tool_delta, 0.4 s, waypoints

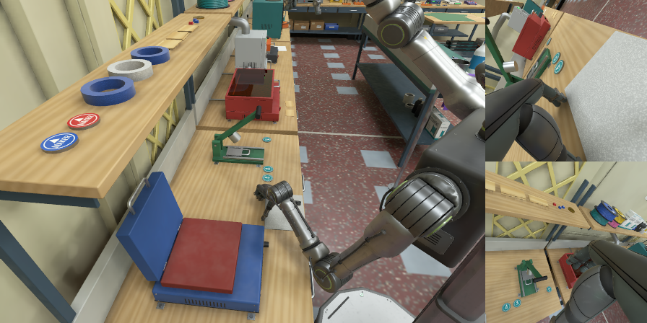R 207 166 1091, 0 100 0, -62 0 78, 114, tips 18 -13 147, 25 124 148, 5 125 149, -15 125 145, -33 123 122. L 91 952 890, -33 94 4, -4 3 -100, 114, tips 18 9 147, 28 -124 149, 8 -125 149, -12 -48 79, -26 -47 71. Camera 969, 0 61 79, 100 0 0

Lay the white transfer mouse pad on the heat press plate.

R500500500 L546522481500502500499t503500500i501499499m500500500l500501500
